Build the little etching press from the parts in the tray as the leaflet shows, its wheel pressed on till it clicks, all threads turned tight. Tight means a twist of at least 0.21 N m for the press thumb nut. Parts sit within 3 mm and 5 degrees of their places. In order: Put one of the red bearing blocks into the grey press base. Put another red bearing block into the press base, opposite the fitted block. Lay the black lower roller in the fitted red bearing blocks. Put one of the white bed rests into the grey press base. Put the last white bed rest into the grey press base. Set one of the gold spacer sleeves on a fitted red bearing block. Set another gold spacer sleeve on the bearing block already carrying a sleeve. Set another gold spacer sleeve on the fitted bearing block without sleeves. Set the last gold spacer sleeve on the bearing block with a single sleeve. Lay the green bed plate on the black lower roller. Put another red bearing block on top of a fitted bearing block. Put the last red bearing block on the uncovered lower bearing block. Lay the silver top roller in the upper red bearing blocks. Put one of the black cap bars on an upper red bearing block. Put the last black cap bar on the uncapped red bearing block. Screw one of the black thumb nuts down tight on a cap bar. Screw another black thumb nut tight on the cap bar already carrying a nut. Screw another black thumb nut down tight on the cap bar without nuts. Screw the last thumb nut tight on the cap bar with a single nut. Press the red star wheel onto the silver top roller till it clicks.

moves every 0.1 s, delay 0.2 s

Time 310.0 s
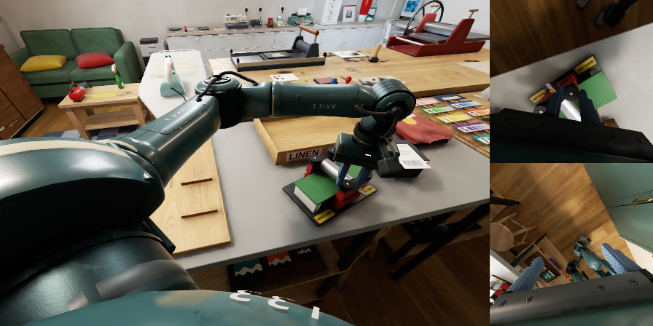C542 R615559223500600500483500401110e612532154 L564595332501600500409501542029e489545343 E541542

L502500501500553499500
L503500501500549499500
L503500500500531499500
L503500500500512499500
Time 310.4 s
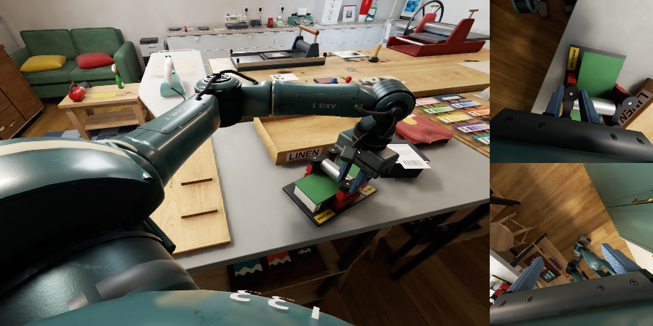C542 R615559223500600500483500401110e612532154 L564595332501600500466500594029e489545343 E541542

hold
hold
L501500500500500500500
hold
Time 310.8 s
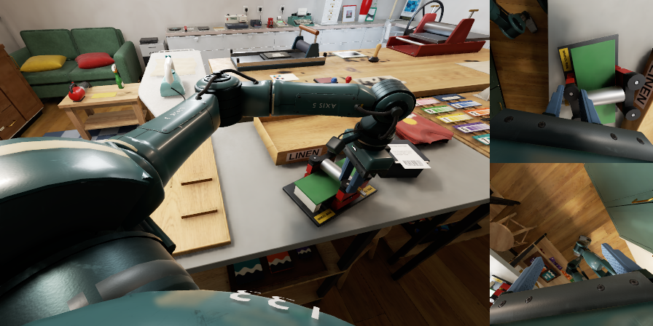C542 R615559223500600500483500401110e612532154 L564595332501600500494500600029e489544343 E541542

hold
hold
L500500500500500500500
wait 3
L501500500500496500510
L502500500500477499508
L502500500500457499500
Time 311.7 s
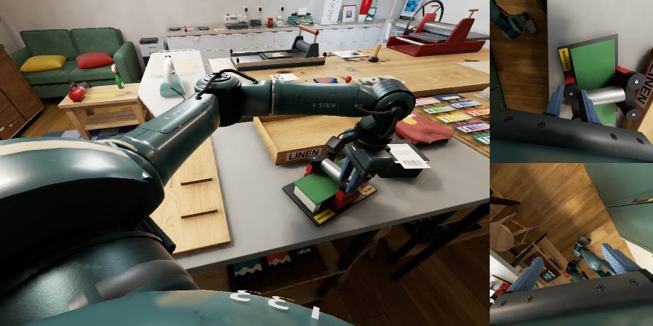C542 R615559223500600500483500401110e612532154 L564595332501600500494500600029e488544343 E541542

L501500500500448499500
L500500500500447500500
L500500500500447500500
L500500500500447500500
